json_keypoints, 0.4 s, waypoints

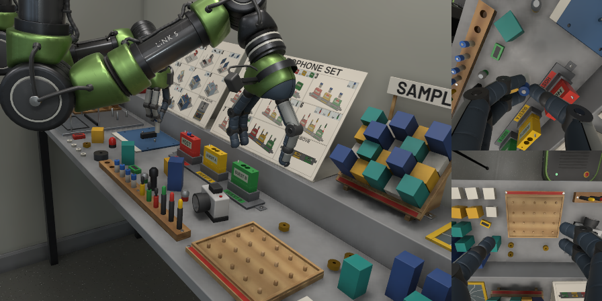R 329 -398 272, 0 0 -100, -10 99 0, 83, tips 0 -50 145, 12 50 147, -12 50 147. L 440 165 155, -4 -2 -100, 89 45 -4, 2, tips 0 11 145, 12 -10 147, -12 -8 146. Base. Camera -111 -848 501, 59 73 -36, 79 -60 8
{"right": {"points": [329.0, -397.7, 392.2, 334.2, -449.1, 272.3, 323.6, -346.8, 272.1], "thumb": [0.0, -50.2, 145.4], "index": [11.5, 49.8, 146.7], "middle": [-11.5, 49.7, 146.7]}, "left": {"points": [444.9, 167.1, 275.1, 450.2, 169.8, 154.7, 430.2, 159.7, 155.7], "thumb": [0.0, 10.6, 144.9], "index": [11.5, -10.0, 146.7], "middle": [-11.5, -7.9, 146.5]}, "base": [0.0, 0.0, 0.000]}

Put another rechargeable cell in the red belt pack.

{"right": {"points": [328.7, -397.7, 392.2, 333.9, -449.3, 272.3, 323.3, -346.6, 272.1], "thumb": [0.0, -49.9, 145.4], "index": [11.5, 50.1, 146.7], "middle": [-11.5, 50.1, 146.7]}, "left": {"points": [537.6, 137.9, 272.1, 542.1, 140.1, 151.8, 524.3, 131.1, 152.6], "thumb": [0.0, 6.1, 142.9], "index": [11.5, -4.7, 145.0], "middle": [-11.5, -3.8, 145.0]}}
